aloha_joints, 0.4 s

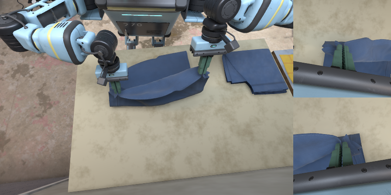R joints 133 33 -90 118 85 -87 79, 479 -92 178, 32 5 -95, 12 -99 -1, 4. L joints 145 57 -82 131 -85 99 -98, 426 237 270, 40 5 -92, 13 -99 0, 3. Torso joints 366. Base. Camera 719 37 739, -35 -1 -94, -3 100 0
[2.523, 0.989, -1.439, 2.292, -1.476, 1.722, -1.712, 0.03, 2.320, 0.570, -1.568, 2.062, 1.479, -1.517, 1.379, 0.04, 0.366, 0.000, 0.000, 0.000]

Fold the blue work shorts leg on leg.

[2.530, 0.999, -1.423, 2.345, -1.451, 1.730, -1.668, 0.02, 2.321, 0.578, -1.565, 2.103, 1.475, -1.523, 1.411, 0.02, 0.366, 0.000, 0.000, 0.000]
